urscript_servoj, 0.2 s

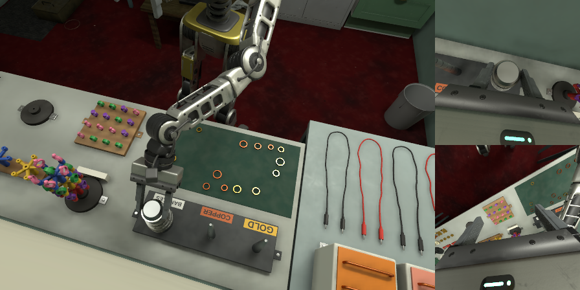R joints 128 4 -96 73 -53 98 -111, 402 35 401, 0 0 -100, 0 100 0, 110. L joints 66 17 -46 44 22 -58 -143, 742 271 135, 68 19 -71, 26 -97 0, 57. Torso joints 465. Base. Camera 799 484 759, -42 -24 -88, -51 86 1
servoj([2.2326, 0.0751, -1.6817, 1.2741, -0.9222, 1.7110, -1.9337]) # right
rq_move(0) # right
servoj([1.1435, 0.2971, -0.8019, 0.7705, 0.3911, -1.0056, -2.4942]) # left
rq_move(123) # left
set_torso([0.465])
set_base([0.000, 0.000, 0.0000])

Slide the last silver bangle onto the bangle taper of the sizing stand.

servoj([2.2322, 0.0745, -1.6819, 1.2729, -0.9223, 1.7111, -1.9344]) # right
servoj([1.1375, 0.2923, -0.8037, 0.7563, 0.3878, -0.9886, -2.4920]) # left
rq_move(147) # left
set_base([0.000, 0.000, -0.0001])
